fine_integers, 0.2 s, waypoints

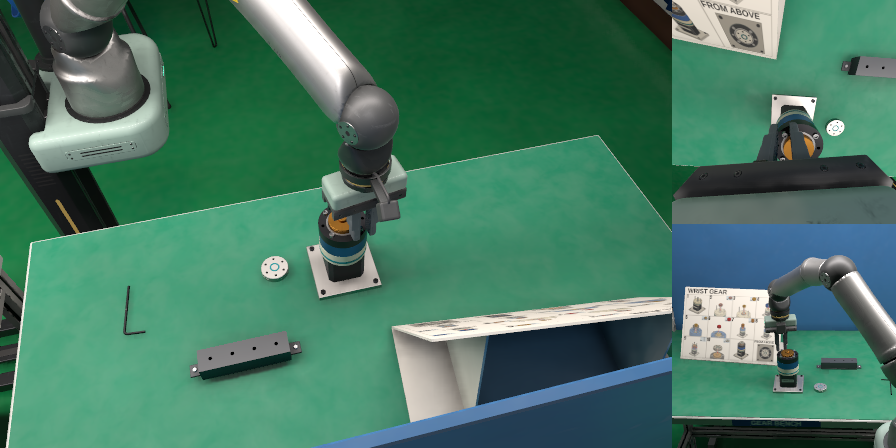R 438 -468 146, 0 0 -100, -99 -16 0, 15. Camera 291 -962 827, 13 60 -79, 97 -23 -2
43810,-46781,14598,-23954,20323,35,1543

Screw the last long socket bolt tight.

44078,-46619,14598,-27530,15140,35,2173
